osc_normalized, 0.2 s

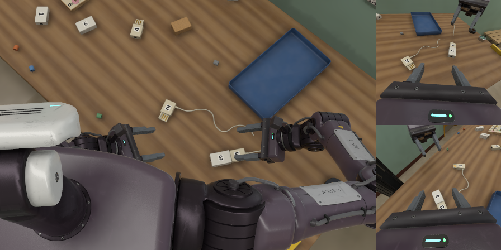R 354 -286 136, -1 81 -58, 100 -2 -5, 70. L 336 -50 117, 34 -77 -53, -89 -44 6, 70. Base. Camera -19 -172 1321, 33 3 -94, 10 -99 1

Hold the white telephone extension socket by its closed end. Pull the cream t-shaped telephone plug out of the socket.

[0.025, -0.058, -0.097, -0.064, -0.033, 0.138, -0.26, -0.013, -0.246, -0.065, 0.052, -0.010, -0.049, -0.27, 0.000, 0.000, 0.000]
